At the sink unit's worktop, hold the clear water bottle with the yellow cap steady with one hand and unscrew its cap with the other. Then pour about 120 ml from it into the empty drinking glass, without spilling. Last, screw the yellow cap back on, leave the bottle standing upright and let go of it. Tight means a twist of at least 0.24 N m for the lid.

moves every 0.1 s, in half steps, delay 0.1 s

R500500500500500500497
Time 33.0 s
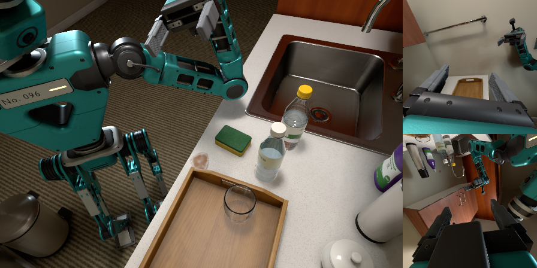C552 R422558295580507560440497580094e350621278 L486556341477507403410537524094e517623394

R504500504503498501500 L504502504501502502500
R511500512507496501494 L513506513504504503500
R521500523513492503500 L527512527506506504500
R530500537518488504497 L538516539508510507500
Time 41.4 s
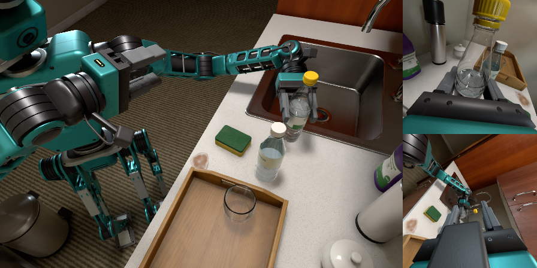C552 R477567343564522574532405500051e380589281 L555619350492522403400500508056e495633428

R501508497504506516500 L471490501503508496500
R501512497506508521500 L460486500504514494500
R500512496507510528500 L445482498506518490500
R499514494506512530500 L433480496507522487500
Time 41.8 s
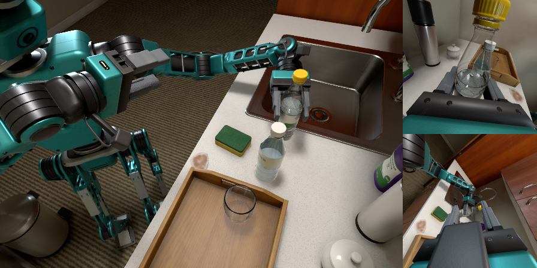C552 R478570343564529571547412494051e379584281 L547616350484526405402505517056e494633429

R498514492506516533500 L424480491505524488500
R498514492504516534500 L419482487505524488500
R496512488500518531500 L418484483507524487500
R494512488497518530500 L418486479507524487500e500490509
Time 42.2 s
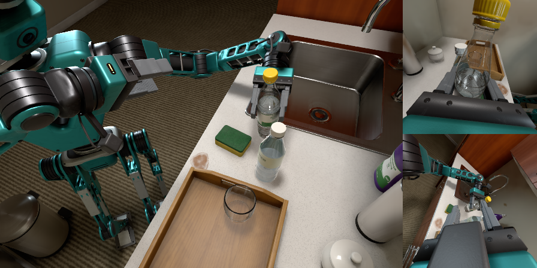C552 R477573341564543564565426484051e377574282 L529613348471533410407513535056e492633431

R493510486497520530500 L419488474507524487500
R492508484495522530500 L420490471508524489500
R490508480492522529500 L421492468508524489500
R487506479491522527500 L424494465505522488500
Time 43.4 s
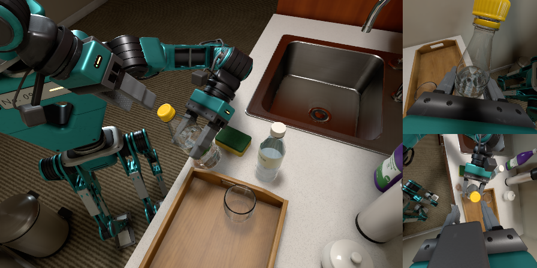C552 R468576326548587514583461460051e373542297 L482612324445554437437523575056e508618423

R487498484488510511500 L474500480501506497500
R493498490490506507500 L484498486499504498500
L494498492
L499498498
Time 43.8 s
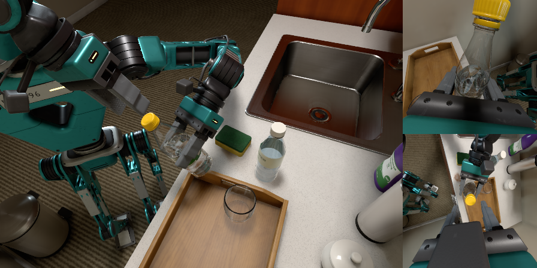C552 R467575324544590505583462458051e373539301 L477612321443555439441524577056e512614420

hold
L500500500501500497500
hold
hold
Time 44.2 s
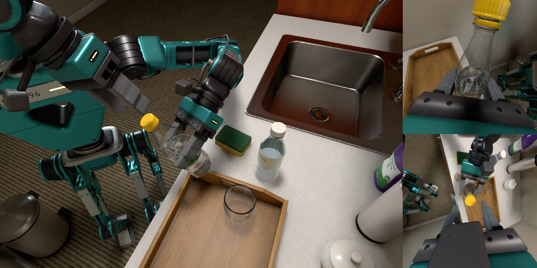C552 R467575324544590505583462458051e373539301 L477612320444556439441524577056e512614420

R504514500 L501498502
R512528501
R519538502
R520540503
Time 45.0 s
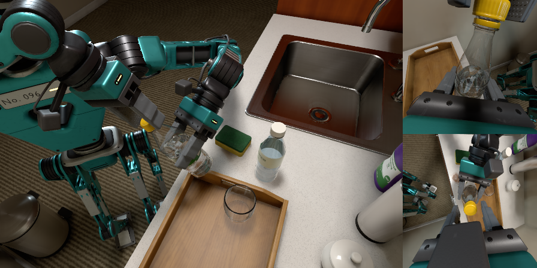C552 R472585324544590506583462458051e377542300 L477612321444556439441524577056e512614420

R500500500
R498500501500502500460
R498500501500502500460
R500500500500500500460
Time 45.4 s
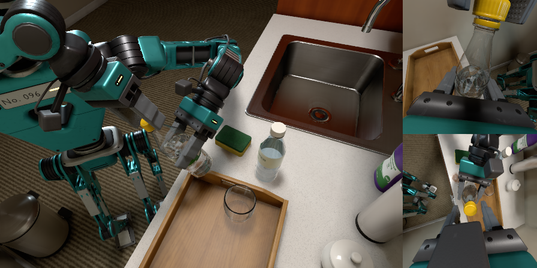C552 R471586324544590505582462458044e377542300 L477612321444556439441524577056e512614420

R500500500500500500460
R500500500500500500465
hold
hold
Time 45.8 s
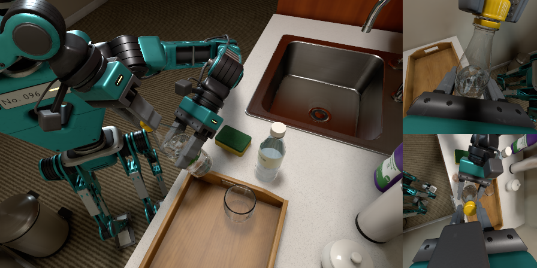C552 R472585324544590505582462458030e377542300 L477612321444556439441524577056e512614420

hold
R498500501496488500500
R498500501488476499500
R499500503483464497500
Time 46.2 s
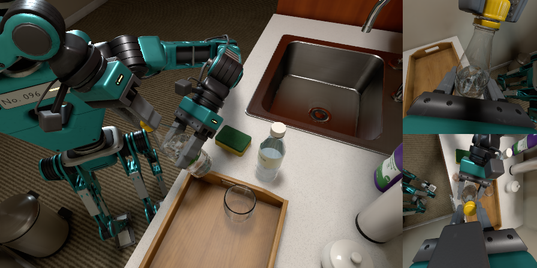C552 R471585324544590505585461465030e377542300 L478612320444556438440525576056e512614421

R501500502476450497500
R500500500465428497500
R500500500457410495500
R498500501454402494500
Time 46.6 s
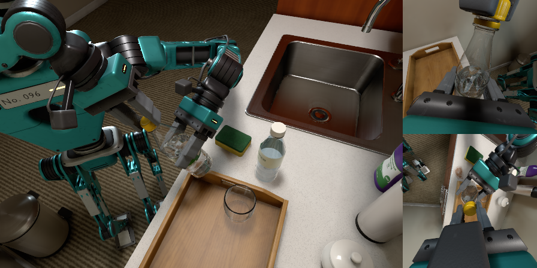C552 R472585324543590505588456521030e379546297 L478612321444556439441524577056e512614420

R498498501453400495500
R498500501452402493500
R500500500454402494500
R500500500453402495500
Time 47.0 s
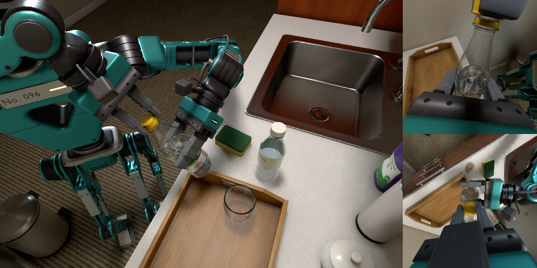C552 R471585324544590505543474586030e380551295 L477612321444556439441524577056e512614420

R500500500453402495500
R498500501453402495500
R498500501452402493500
R500500500452402493500
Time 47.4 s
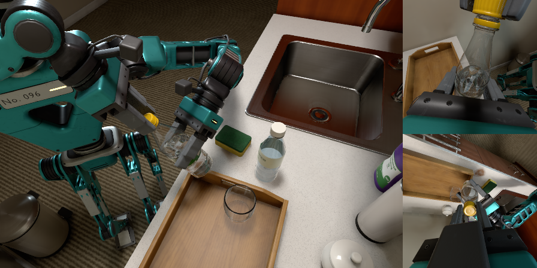C552 R471585324544590505472508595030e382554293 L477612321444556439441525577056e512614420

R500498500453402495500
R500498500453402495500
R500500500453402492500
R500500500452402493500
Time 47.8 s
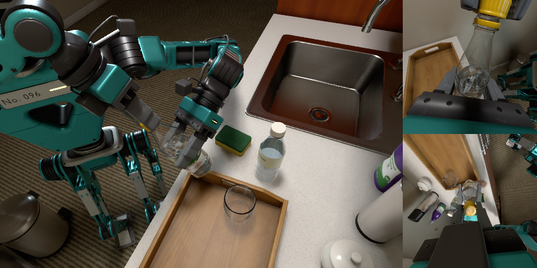C552 R471585324543590505418537543030e383557292 L478612321444556439441524577056e512614420

R500500500452402493500
R500498500453402495500
R500498500453402495500
R500500500453402492500
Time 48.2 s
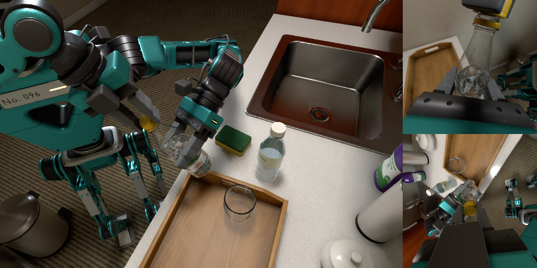C552 R471585324543590505417542463030e384560292 L477612321444556439441524577056e512614420

R498500501453402492500
R498500501452402493500
R500498500453400495500 L500498500501500502500
R501500502453402495500
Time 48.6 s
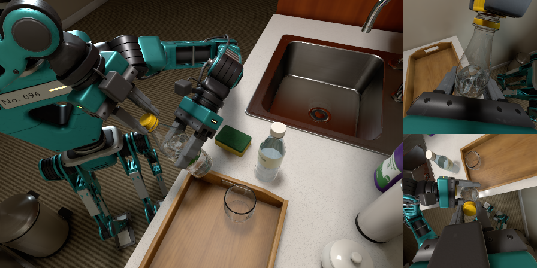C552 R471585324543590505470520407030e385562291 L477612321443556439441524577056e512614420

R500500500456408493500
R496496502473442496500
R496492500
R497494499498498501500
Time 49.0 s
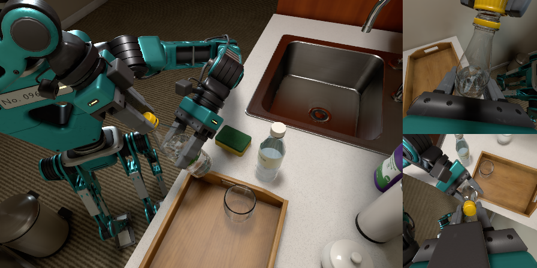C552 R471584324544590506514500401030e385563291 L477612321443556439441524577056e512614420

hold
R500500500
hold
R498498501
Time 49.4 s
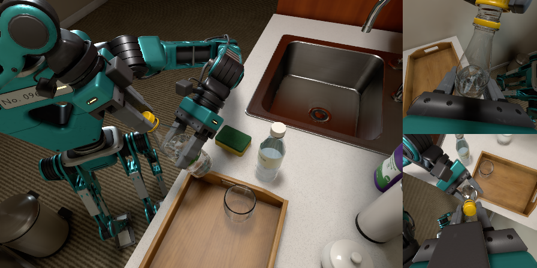C552 R471584324543590505513499401030e386562291 L478612320443556439441523577056e512614420

R496494500
R493488499
R493484499 L504498500502496499500
R491482500 L512498501505494502500
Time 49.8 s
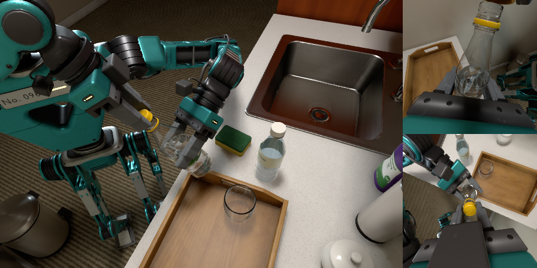C552 R470582324543590505513499401030e385561291 L478612320444556439440523576056e512614420

R491486500 L519496502511490504500
R493490499 L526494503515484504500
L533496503520478503500
R498498501 L535498503521476507500
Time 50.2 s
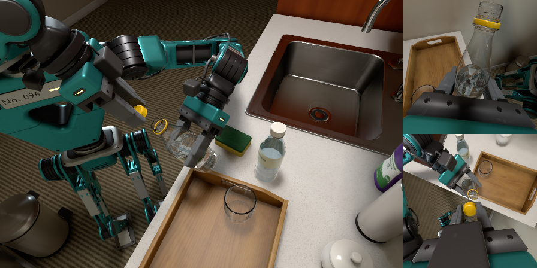C552 R468579324543590505513499401030e384560291 L483612321449561439431513571056e513612420

R498500501 L535500503524474508500
R496500502 L534500505524474508500
L530502507523474506500
R498500501 L528506506523476506500
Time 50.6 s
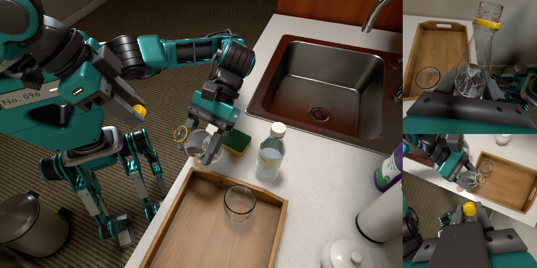C552 R468579324543590505513499401030e384560291 L491612322457569442418497557056e514609419

R498500501 L525510505526476507500
R498502501498498501500 L525510505526474507500
R498500501 L521512507523474506500
R498500501 L518514509523474506500
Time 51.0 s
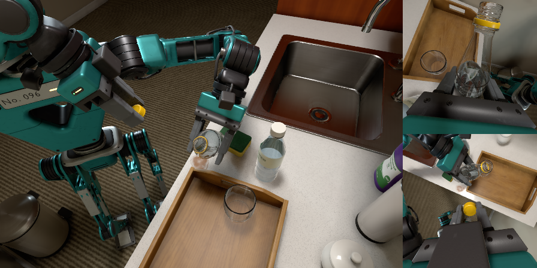C552 R467579324543590505514499401030e384560291 L496615323464577448409483538056e516605418

L516518510526474507500
R497500499 L513520509526476507500
R496500500 L512522510524476508500
L508522512524474508500
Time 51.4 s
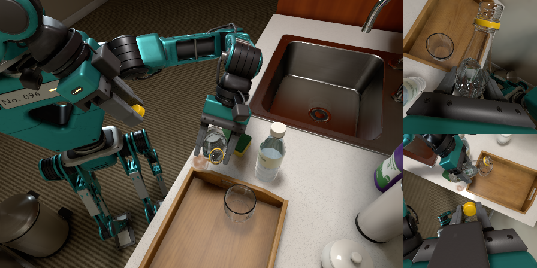C552 R467580324543590505514499401030e383560291 L499619325468584457405472516056e517603417

R498500501499500498500 L505526511526474507500
R498500501 L504528512526474507500
L501530511524476508500
R498500501 L499530512523476506500
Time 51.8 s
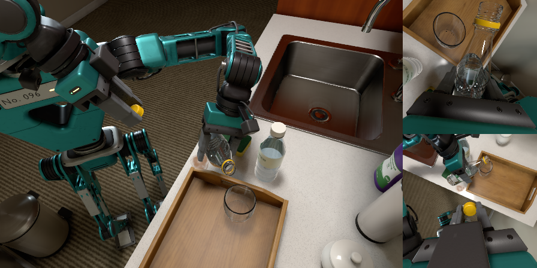C552 R467580324544590505514498401030e383560290 L500626327471590467406466491056e518601415

R496500502 L496528511521478505500
L496524509519482506500
L496516506513488504500
L498510505508492503500
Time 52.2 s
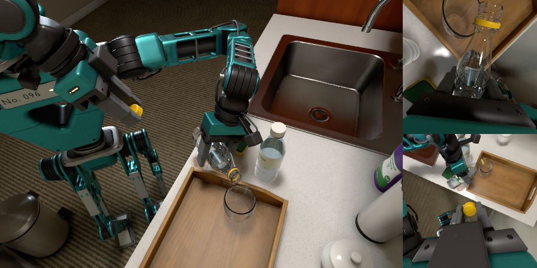C552 R466580324544590505514498401030e383560290 L499632329472593475410465474056e518599414

hold
hold
L500498500
hold
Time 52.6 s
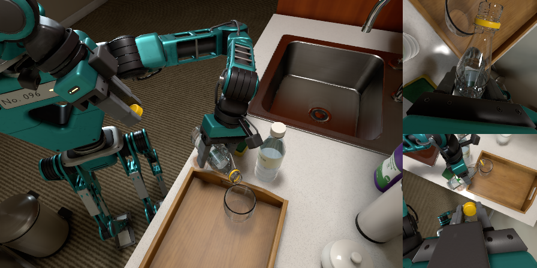C552 R466580324544590505514498401030e383560290 L499632330472593476411465472056e518599414

L498498501503500501500
L496500502512500505500
L495502503521500510500
L497502504523500511500
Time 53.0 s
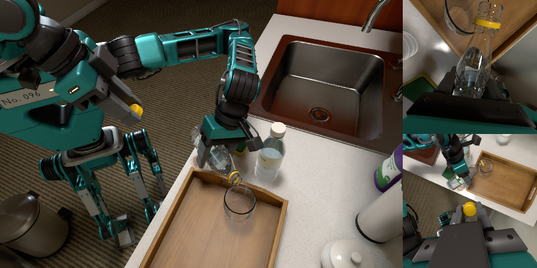C552 R466580325544590505514498401030e383560290 L499633330468593483412464469056e520596411

L497500504522500512500
L497496504522500512500
L499496503521500510500
L500496500514500506500
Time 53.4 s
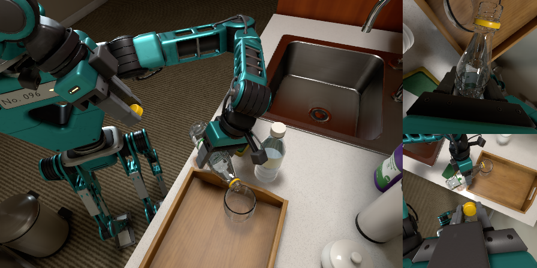C552 R466580324544590505514498401030e383560290 L498633331461592498415463463056e522590405

hold
L499496503503500501500
hold
L500496500503500501500
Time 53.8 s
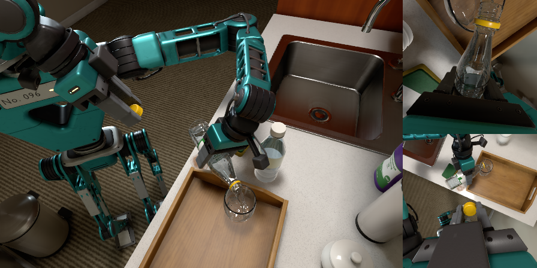C552 R466580325544590505514498401030e383560290 L498632331460591501415463462056e523589404

L500496500
L500496500
L500496500501500502500
L500496500
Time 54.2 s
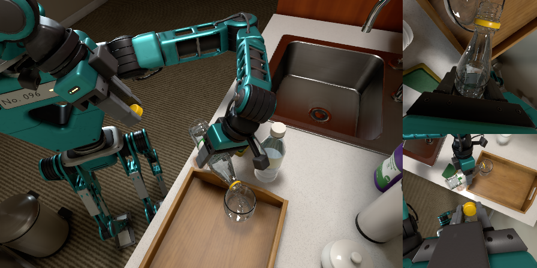C552 R466580325544590505514498401030e383560290 L498632331459591502416463461056e523588403

L500496500503500501500
hold
L500496500503500501500
hold
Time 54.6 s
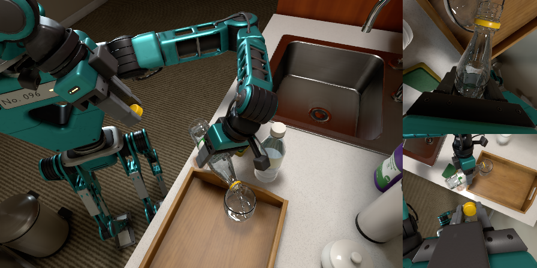C552 R466580325544590505514498401030e383560290 L498631331458591503416463461056e523587402

L499498503503500501500
L499496503
hold
L500496500501500502500
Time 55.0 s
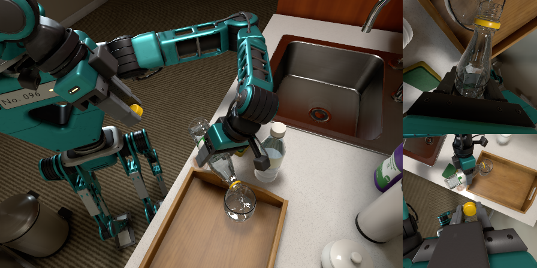C552 R466580324544590505514498401030e383560290 L498631331458591505416463460056e523587402

L500496500503500501500
L500496500503500501500
hold
L500498500503500501500
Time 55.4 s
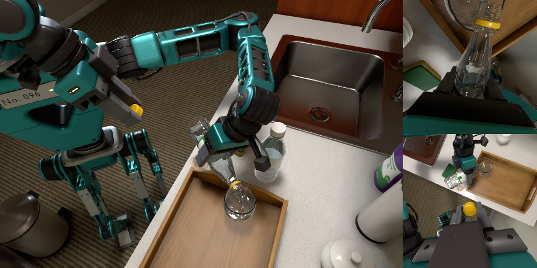C552 R466580324544590505514498401030e383560290 L498631331457590506416463460056e523587401

L500496500
hold
L500498500
L502508499488500495500
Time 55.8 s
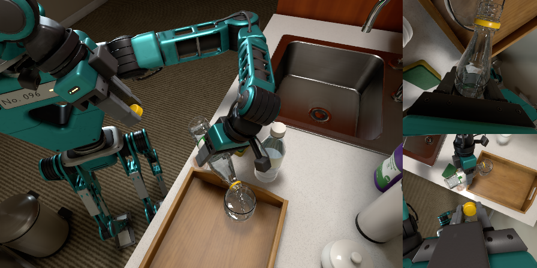C552 R466580325544590505514498401030e383560290 L498630331457590507416463459056e523586401

L501516497477500489500
L501512497471500488500
L502504495470500486500
L504498494470500486500
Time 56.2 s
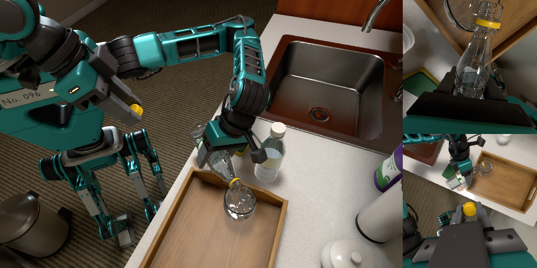C552 R466580324544590505514498401030e383560290 L499633330466593488413464467056e521594409

L504498494473500487500
L501498497485500492500
hold
hold
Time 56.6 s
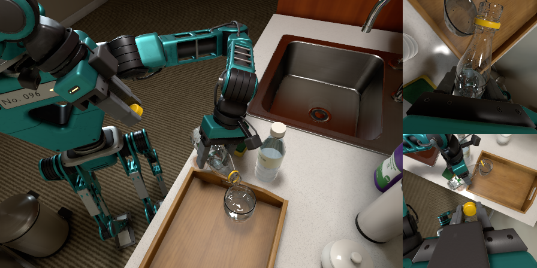C552 R466580325544590505514498401030e383560290 L499633329472593476410466472056e518600414

hold
hold
hold
L500500500
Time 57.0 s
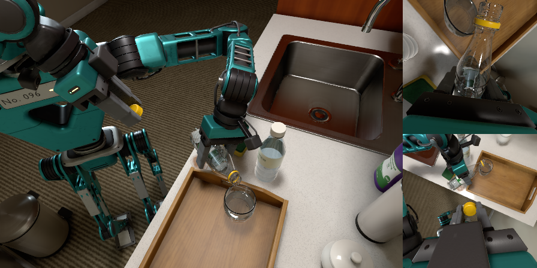C552 R466580325544590505514498401030e383560290 L499633329472593476411465472056e518599414

hold
hold
hold
hold
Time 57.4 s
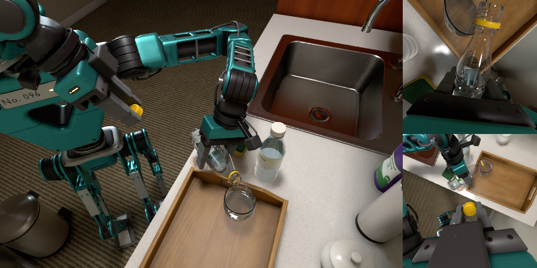C552 R466580324544590505514498401030e383560290 L499633329472593476411465472056e518599414

hold
hold
hold
hold
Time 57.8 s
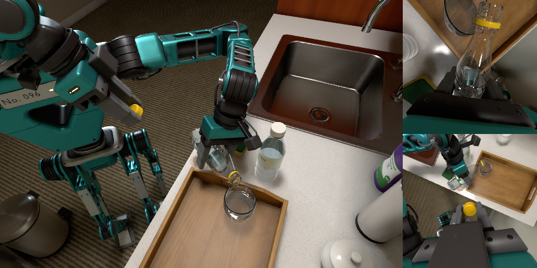C552 R466580324544590505514498401030e383560290 L499633329472593476411465472056e518599414

hold
L500494500498502501500
L502488499495506498500
R500500500 L504480496489512496500
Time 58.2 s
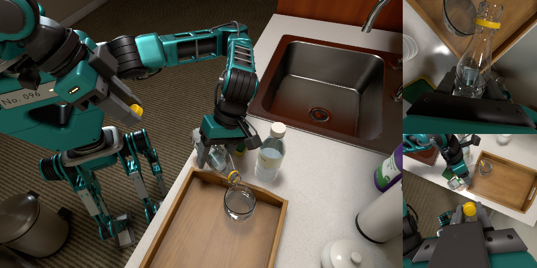C552 R466580324544590505514498401030e383560290 L499632329472592475410465474056e518600414

L504474494485516496500
R502500499 L504468491481520494500
L504464491479524493500
R502500499 L500466491477524494500
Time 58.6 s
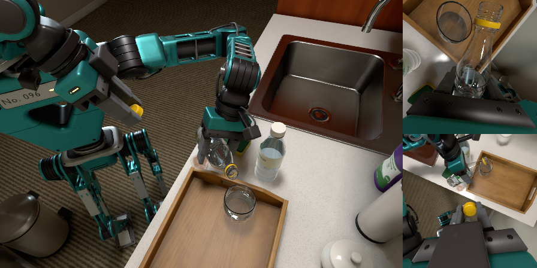C552 R466580324544590505514498401030e383560290 L500625327471590466406467493056e518602415

R502500499 L497468490477524494500
R502500499 L495470489476526492500
R502500499 L493472490476526492500
L488476490476526492500
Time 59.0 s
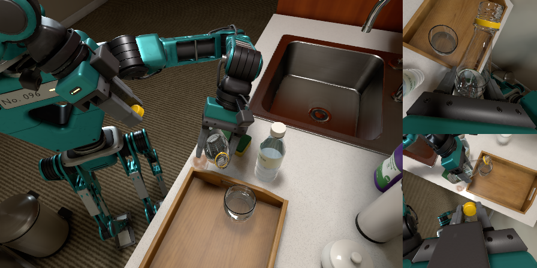C552 R467580324544590505514498401030e383560291 L499619325468584456405473517056e517605416

R503498501 L487478491477526494500
L485480492477524494500
R502500499 L483482493476524492500
R502500499 L480484492476526492500
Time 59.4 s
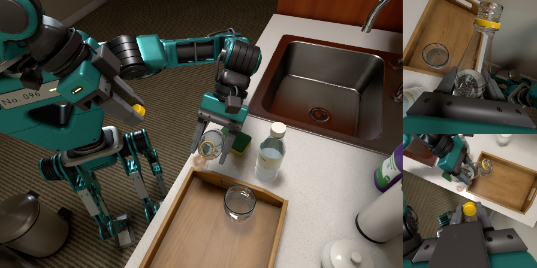C552 R467579324544590505514498401030e383560291 L496615323463577447410484539056e515608417

L479486493477526494500
R502498499503502501500 L475488495479526493500
R502498499 L470490495476524492500
R502500499500500500500 L469494496476524492500
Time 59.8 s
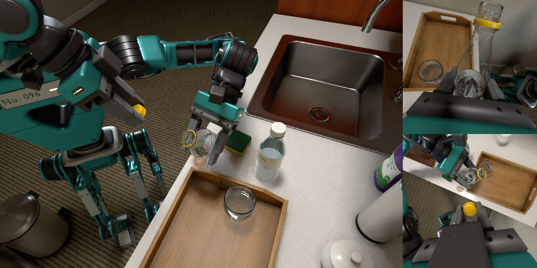C552 R468579324543590505513499401030e384560291 L490612322457569442419498558056e514612417

L467496497477526494500
R502500499 L467496497477526494500
L465500497478524491500
L468502498480522492500
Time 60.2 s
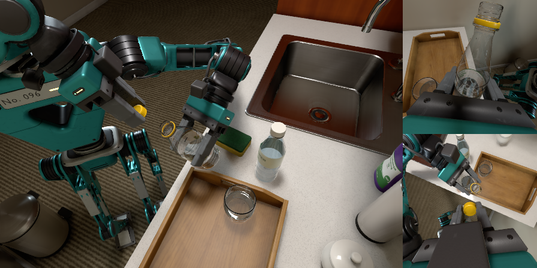C552 R468579324543590505514499401030e384560291 L483612321449560439432514572056e512617418

R501498502 L472502498484518495500
L479500499488512495500
R502500499 L487500502494508496500
L494500501497504499500
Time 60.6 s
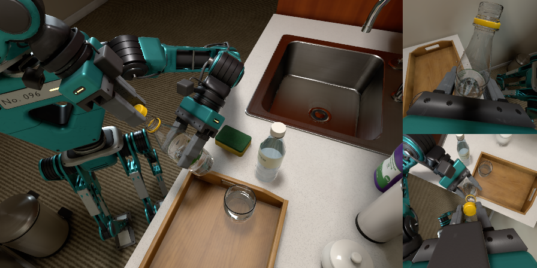C552 R468579324543590505514499401030e384560292 L478612321444557439440523577056e511619418

hold
hold
hold
R503508501
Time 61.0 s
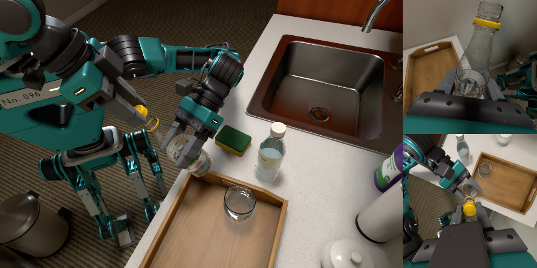C552 R469579324543590505514499401030e384560291 L478612321444556439440523577056e511619418

R507516501
R510522502
R510524502
R508518503
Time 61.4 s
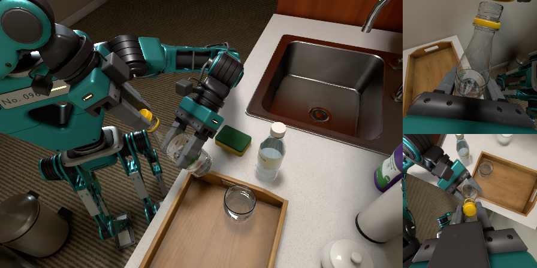C552 R470584324543590505514499401030e385562291 L478612321444556439440523577056e511619418

R505510502504506500500
R503506501519540502500 L498500501499500498500
R502502499536574504500
R500500500543588505500 L500498500
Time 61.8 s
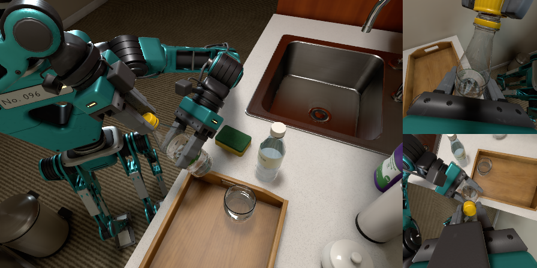C552 R471585324543590505485513402030e385562291 L478613321444556439440524577056e511619418

R500500500545592504500
R500500500546592506500
R500500500546592506500
R500500500543592505500
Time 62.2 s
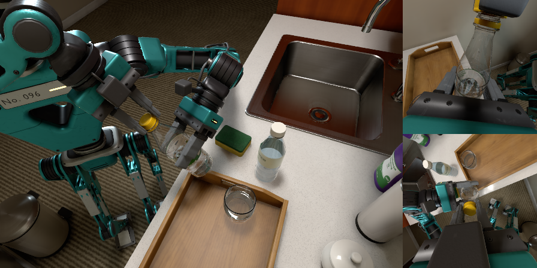C552 R471585324543590506427539444030e385560292 L478612321444556439440524577056e511619418

R500502500543592505500
R500500500545592504500
R500500500546592506500
R500500500544592507500
